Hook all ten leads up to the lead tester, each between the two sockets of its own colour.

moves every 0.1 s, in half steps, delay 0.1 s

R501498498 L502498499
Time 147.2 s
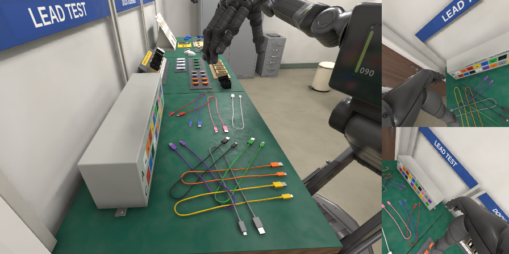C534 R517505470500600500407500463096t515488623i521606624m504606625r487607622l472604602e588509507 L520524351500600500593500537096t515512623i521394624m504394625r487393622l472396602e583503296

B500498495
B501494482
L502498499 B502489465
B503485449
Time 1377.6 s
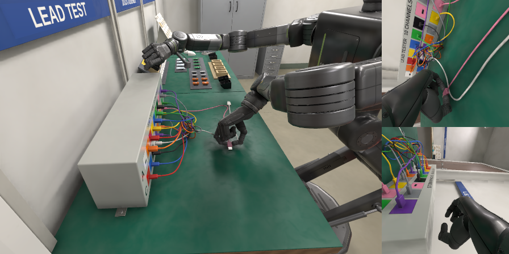C534 R451562441419547465517462409006t517532606i518562608m506543574r490540566l479539559e555551510 L529607377498588452600500495005t517467606i518439608m507455563r490457556l478458552e552536325

Lt501503500i500498500
Lt500503501i499497500
Lt500505500i499494500m500501504r500502503l501502502
Lm500502507r500503504l500501503
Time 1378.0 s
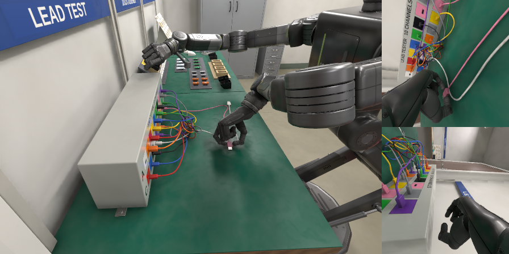C534 R451562441419547465517462409006t517532606i518562608m506543574r490540566l479539559e555551510 L529607377498588452600500495010t517471607i518436608m507455563r490457556l478458552e552536325

Lm500502507r500502507l501502505
Lm500500506
Lm500499504r500500504l500500502
Lm500499503l500500502
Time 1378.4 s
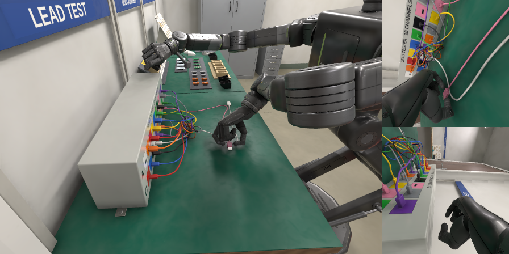C534 R451562441419547465517462409006t517532606i518562608m506543574r490540566l479539559e555551510 L529607377498588452600500495015t517474606i517432608m507457572r490460563l479461557e552536325

L502498499r500500502
L502496499r500500502
L502494499l501500501
L502490499l501500501
L502488499
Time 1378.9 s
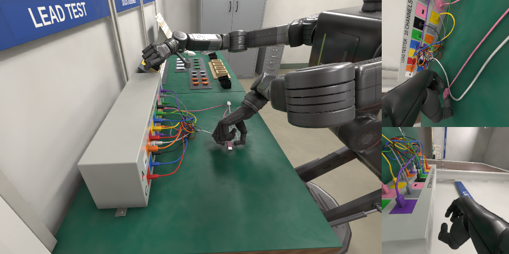C534 R451562441419547465517462409006t517532606i518562608m506543574r490540566l479539559e555551510 L529607378498588452600500495015t517474606i517432608m507456574r490460566l478461559e552536325

L502484499
L502482499e499484498
L501482498
L501486498
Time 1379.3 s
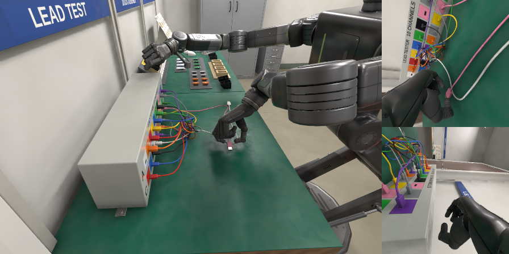C534 R451562441419547465517462409006t517532606i518562608m506543574r490540566l479539559e555551510 L529605378498588452600500495015t517474606i517432608m507456574r490460566l479461559e552534325

hold
hold
hold
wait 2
L502488499
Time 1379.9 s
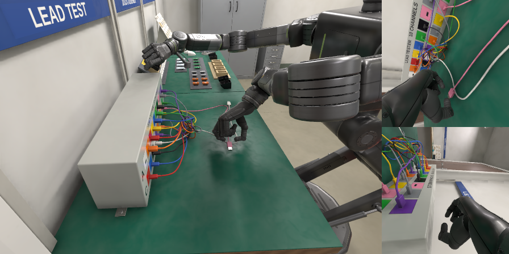C534 R451562441419547465517462409006t517532606i518562608m506543574r490540566l479539559e555551510 L529603377498588452600500495015t517474606i517432608m507456574r490460566l479461559e552533325

L502480499
hold
L502492499
hold
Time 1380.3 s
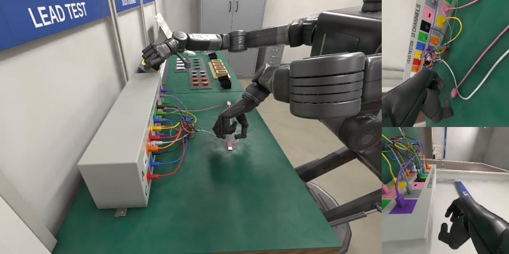C534 R451561441419547465517462409006t517532606i518562608m506543574r490540566l479539559e555551510 L529600378498588452600500495015t517474606i517432608m507456574r490460566l479461559e552531325

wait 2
Lt500501501i500499502
Lt500506509i498492510
Lt500519517i497478517
Lt499531515i498471513
Lt501531507i501477505
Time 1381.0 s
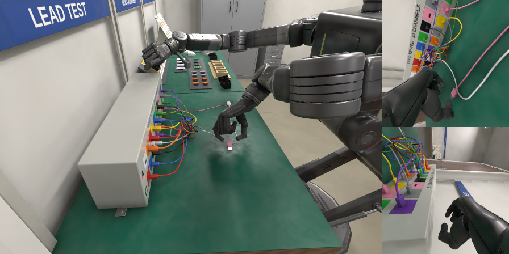C534 R451562441419547465517462409006t517532606i518562608m506543574r490540566l479539559e555551510 L529600378498588452600500495028t517482616i515421620m507456574r490460566l479461559e552531325

Lt498519501i501486499
Lt498508499
hold
hold
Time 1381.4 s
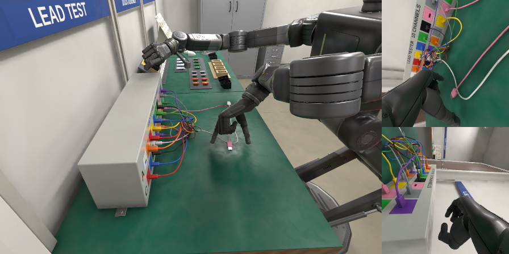C534 R451562441419547465517462409006t517532606i518562608m506543574r490540566l479539559e555551510 L529600378498588452600500495071t516511623i515396624m507456574r490460566l479461559e552531325

hold
L501486510496496501500t500494501i500505501
L499476519494492500500t500489501i500511501e486476538
L499480517t500489501i500512501e489468539
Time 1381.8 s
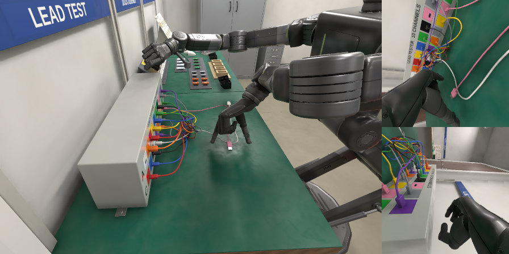C534 R451562441419547465517463409006t517532606i518562608m506543574r490540566l479539559e555551510 L529599378498587451600500496069t515511623i515397625m507456574r490460566l479461559e551531326

Lt500492500i500508499e496474520
L502500499t500492500i500509499
L501502498t500493500i500511500
L501504498t500491500i500513500
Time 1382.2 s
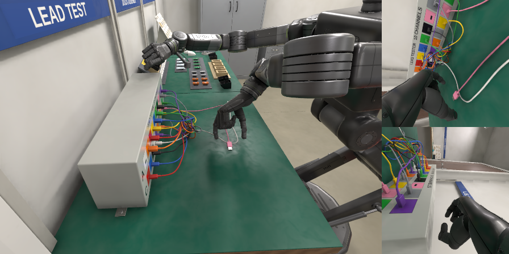C534 R451562442419547465517462409006t517532606i518562608m506543574r490540566l479539559e555551510 L529597381500586449600500499049t515498624i515412625m507456574r490460566l479461559e550526331

Lt500489500i500512500
L502502499t500489500i500512500
L504502499t500489500i500507500
L504502499t500491500i500505500
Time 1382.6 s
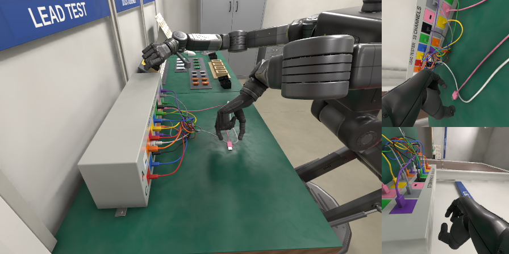C534 R451562441419547465517462409006t517532606i518562608m506543574r490540566l479539559e555552510 L529598380500586449600500499029t515486624i515427625m507456574r490460566l479461559e550527331

L502502499t500491500i500504500
Lt501496499i501508498r500500499
L501502498t502478494i504525492m500500498r500500497l500500498
Lt500498500i500499500m500500501r500501500l500500501
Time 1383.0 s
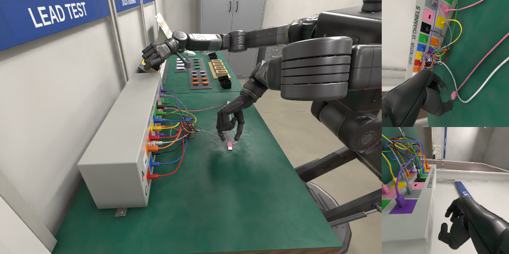C534 R451562441419547465517462409006t517532606i518562608m506543574r490540566l479539559e555552510 L529599381500586449600500499015t515475624i515434625m507456574r490460566l479461559e550527331

L501502498t500490498i500506499m500500499r500500499l500500499
L502502499t499508503i497487504m500500501r500500501l500500501
L502502499
L502502499r500500501
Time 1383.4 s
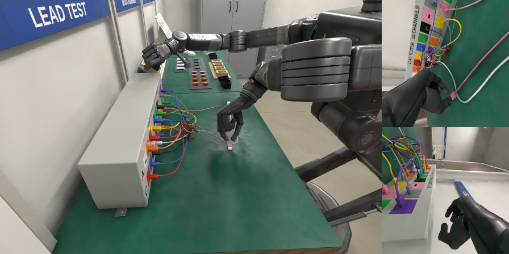C534 R451562441419547465517462409006t517532606i518562608m506543574r490540566l479539559e555552510 L529600380500586449600500499001t515466623i516442624m507456573r490460565l479461559e550528331

L501502498
L503502497t500501500
L503502497i500499500
L502502499
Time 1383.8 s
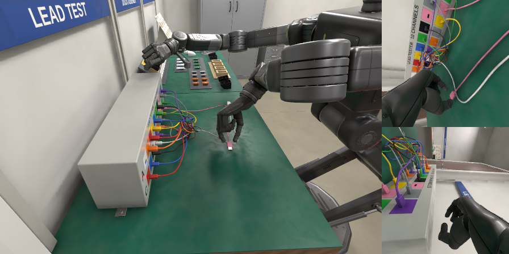C534 R451562441419547465517462409006t517532606i518562608m506543574r490540566l479539559e555552510 L529600380500586449600500499012t515472625i515435626m507456574r490460566l479461559e550528331

L502502499
L502502499
hold
L502502499
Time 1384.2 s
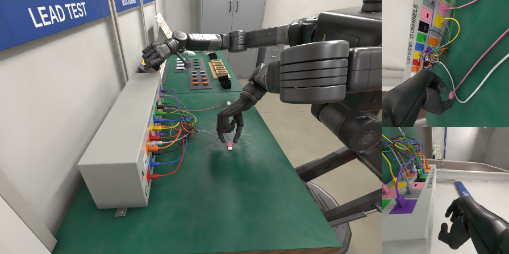C534 R451562441419547465517462409006t517532606i518562608m506543574r490540566l479539559e555552510 L529601380500586449600500499012t515472624i515434626m507456574r490460566l479461559e550529331

hold
hold
L501498498
hold
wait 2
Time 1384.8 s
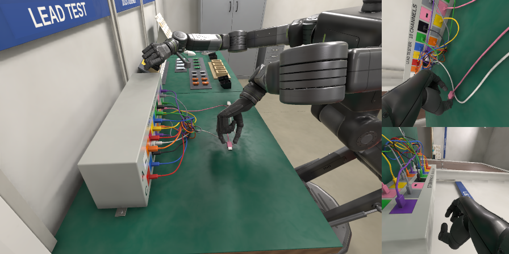C534 R451562441419547465517462409006t517532606i518562608m506543574r490540566l479539559e555552510 L529602380500586449600500499012t515472624i515434626m507456574r490460566l479461559e549529331

L502506499499500504500
L502512499500500506500
L504514499
L502508499
L502506499
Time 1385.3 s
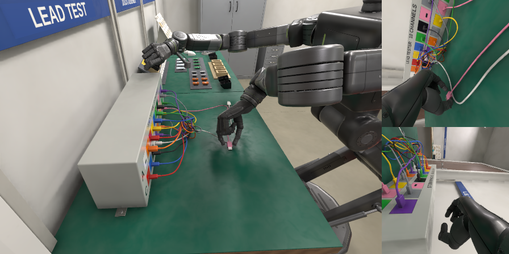C534 R451562442419547465517462409006t517532606i518562608m506543574r490540566l479539559e555552510 L529604380497586449600502499012t515472624i515434626m507456574r490460566l479461559e549531332

hold
L503504497
Lt502501500
Lt503501500
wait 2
Lt503498500i500503500
Lt502496500i500505500
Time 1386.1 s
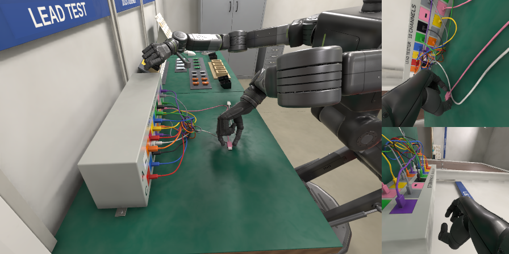C534 R451562442419547465517462409006t517532606i518562608m506543574r490540566l479539559e555552510 L529604381497586449600503498012t513472624i515434625m507456574r490460566l479461559e549531332

Li501506500
Lt502495500i501507499
Li501508499
L503504497t501496500i501508499
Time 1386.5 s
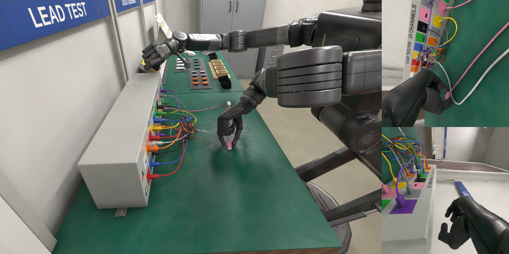C534 R451562441419547465517462409006t517532606i518562608m506543574r490540566l479539559e555552510 L529604381497586449600503499007t514469624i515438626m507456574r490460566l479461559e549531332

Lt501496500i501506500
Lt501499500i500503499
Lt502489496i502513495m500500499r500500499l500500499
Lt503478492i504522490m500500497r500500497l501500497
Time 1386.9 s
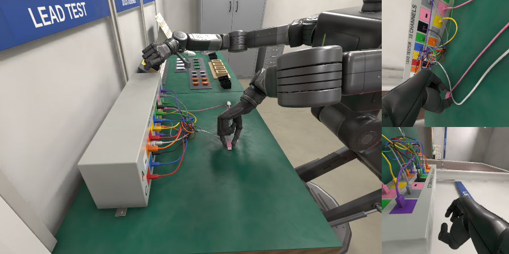C534 R451562442419547465517462409006t517532606i518562608m506543574r490540566l479539559e555552510 L529604381497586449600503499005t514469625i515440626m507456574r490460566l479461559e549531332

Lt504472488i505528486
Lt504474489m500500497r500500497l501499497
Lm500500497r500500497
Lm500500497l500500498
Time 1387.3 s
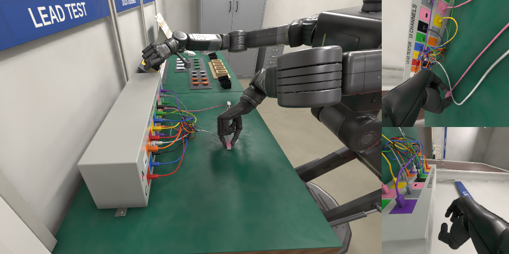C534 R451562441419547465517462409006t517532606i518562608m506543574r490540566l479539559e555552510 L528604381497586449600503499002t514466623i516442625m507456571r490460563l479460556e549531332

Lm500500497r500500497l500500498
hold
Li504528487m500500497r500499497l500499498
L504502499
L504496499m500500497l500499498
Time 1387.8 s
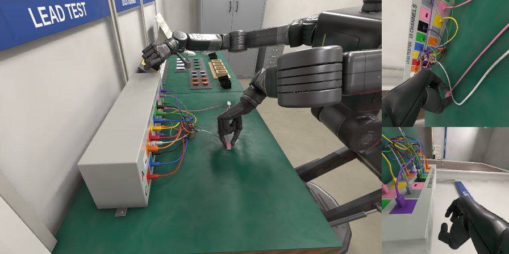C534 R451562441419547465517462409006t517532606i518562608m506543574r490540566l479539559e555552510 L529604380496586449600503499002t514466623i517441626m507456566r490460558l479459553e549531332

L504488499r499499499
L504482499t504478492i504525489m500499498l500499499
L504476499t503486496i502517494m500499498r500499499l500499499e502480499
L501474498t503489497i502513495r500499499
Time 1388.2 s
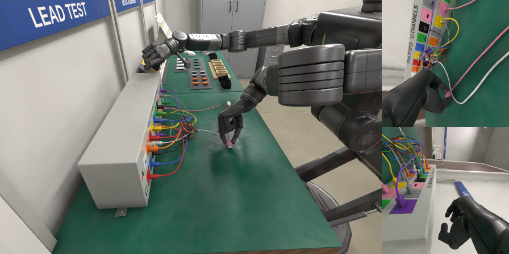C534 R451562441419547465517462409006t517532606i518562608m506543574r490540566l479539559e555552510 L529602381497586449600502499003t514466624i516442626m507455563r490459557l478458551e549530332

L501480498
Lr500498499
hold
hold
hold
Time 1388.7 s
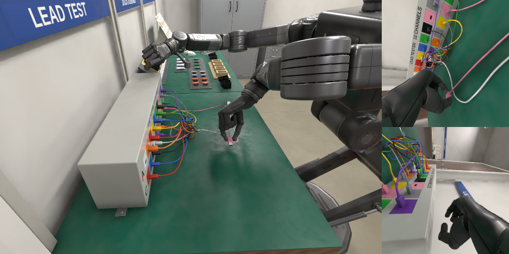C534 R451562441419547465517462409006t517532606i518562608m506543574r490540566l479539559e555551510 L529599380497586449600502499004t515468624i517442625m507455562r490457555l478458551e550527331

L498496507498508501500
L495494512496518501500
L491490519494528500500t501486496
L490490522494532500500
L489490526494536500500
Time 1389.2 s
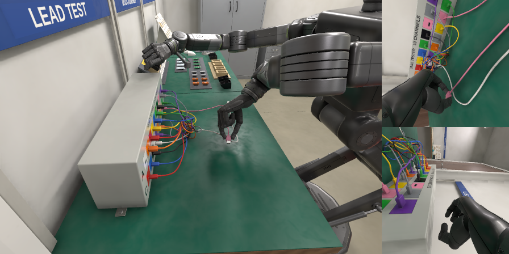C534 R451562441419547465517462409006t517532606i518562608m506543574r490540566l479539559e555551510 L528598383492585447599502488004t515468624i517442625m507455562r490456555l478458551e549526332

L489490526494538500500
L489488524494538500500e503476497
L487488525496536501500e504476499
L483484528496536501500
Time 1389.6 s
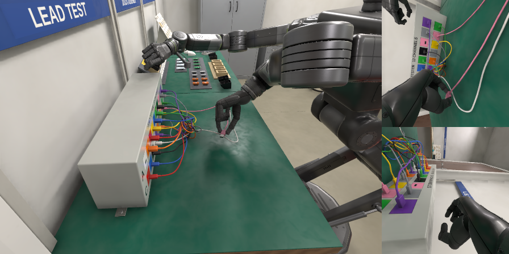C534 R451562442419547465517462409006t517532606i518562608m506543574r490540566l479539559e555551510 L524596388479582447593501463004t515468624i517442625m507455562r490456555l478458551e550522333

L482482531498538501500
L476478530498538501500
L474478531500538500500
L473476533500538500500
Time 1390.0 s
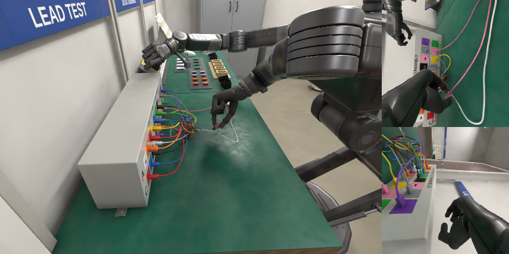C534 R451562442419547465517462409006t517532606i518562608m506543574r490540566l479539559e555551510 L521594394467581452582500443004t515468624i517442625m507455562r490456555l478458551e551518331

L471474536502538499500t503485495i502514495e509480489
L471474536502536499500t503482494i502517494e509478487
L471474534502536499500t503479493i503520492e509482487
L473476533502538499500t503477491i504523490e508484491
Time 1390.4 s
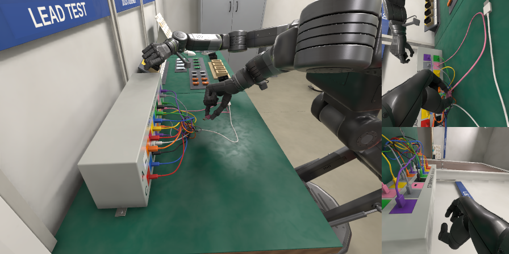C534 R451562442419547465517462409006t517532606i518562608m506543574r490540566l479539559e555551510 L514589401456581461565500424004t515467624i517442625m507455562r490456555l478458551e552514329

L471474534501538502500t504474490i504526488
L464476534501538502500t505472488i504528486
L455480532500538500500t504472488
L440484529501538498500
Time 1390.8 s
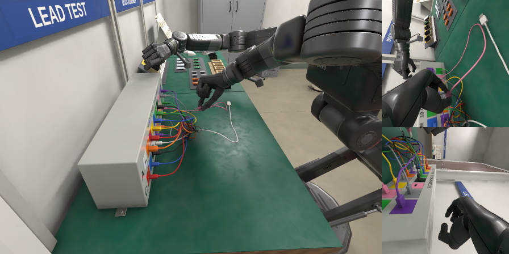C534 R451562441419547465517462409006t517532606i518562608m506543574r490540566l479539559e555552510 L506584410446581476541500409003t515467624i516442625m507455562r490456555l478458551e554511328

L429486528502536499500
L427490522502530501500
L438496517501524502500e493482546
L445498512500520500500e492492542
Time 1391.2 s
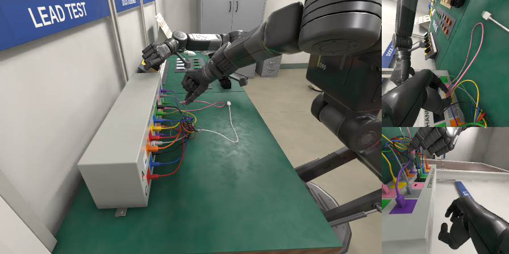C534 R451562441419547465517462409006t517532606i518562608m506543574r490540566l479539559e555551510 L493582416443581489518500402003t515466624i516442625m507455562r490456555l478458550e553507333

L447498510505516503500t503475490i505526488e488520522
L444502507510508505500t502483494i503518493e482562495
L450508501514502506500t502482493i503519492e482576482
L467502495514498506500t503479492i504522491e490558480
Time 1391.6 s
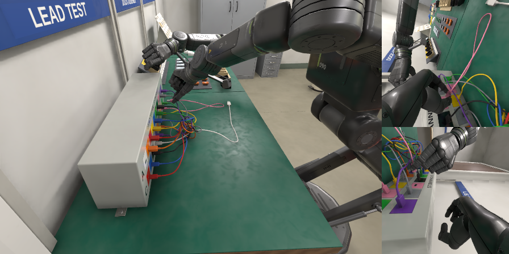C534 R452562442419547465517462409006t517532606i518562608m506543574r490540566l479539559e555551510 L481582419441580498507502400003t515467624i516442626m507455562r490456555l478458550e551510338

L486496496512498507500t503480492i504521491
L500494500t501487496i502513495
hold
Lt502487496
